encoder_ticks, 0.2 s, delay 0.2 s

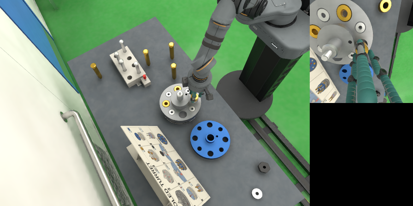R joints 20 -43 41 107 -17 37 71, 554 72 117, 3 -6 -100, -79 -62 2, 37. Torso joints 819. Base. Camera 877 463 1122, -12 -42 -90, -86 49 -11
2276,1559,2511,3268,1858,2473,2857,37,819,0,0,2048

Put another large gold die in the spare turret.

2280,1555,2516,3274,1861,2453,2871,28,819,0,0,2048
